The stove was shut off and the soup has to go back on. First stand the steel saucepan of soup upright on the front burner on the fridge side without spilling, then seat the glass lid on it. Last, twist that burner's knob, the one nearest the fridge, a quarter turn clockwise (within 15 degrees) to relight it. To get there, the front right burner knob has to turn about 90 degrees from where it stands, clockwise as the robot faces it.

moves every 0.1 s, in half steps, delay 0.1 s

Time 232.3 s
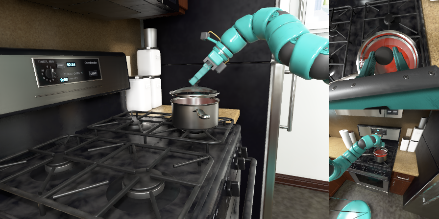C512 R527521446432571518526500597040e583498386

R499506496
R499516496
R500520498
R502522498
R501518496
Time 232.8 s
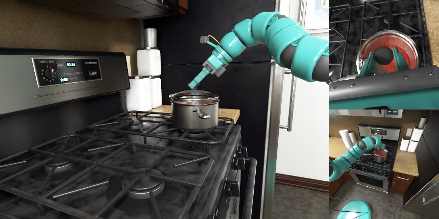C512 R527525447432571518526500597040e584499385

R501514496500500500524
hold
hold
hold
hold
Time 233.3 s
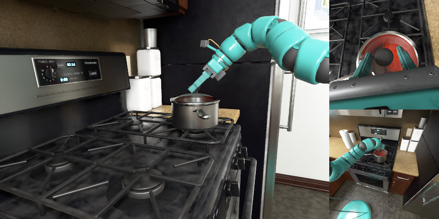C512 R527527446432571518526500597064e585501385

hold
hold
hold
hold
R506494497503500504500
R513490494503502510500
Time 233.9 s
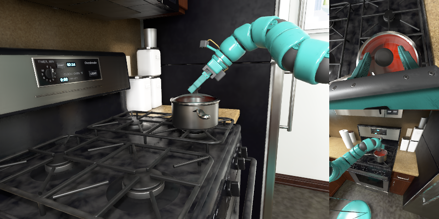C512 R527527446432571518526500597064e585501385

R525482490505506517500
R535474489508508523500
R545474489508510529500
R556478496511512533496
R572492509513514534500e568546466
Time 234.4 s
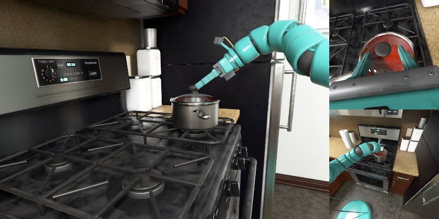C512 R534523445422557525531500595064e591504376

R584506522513512534493e573556477
R589516529513512532500e567556488
R585520530512512528500e551546492
R579526525510510523496e534534495
R569534518507508517500
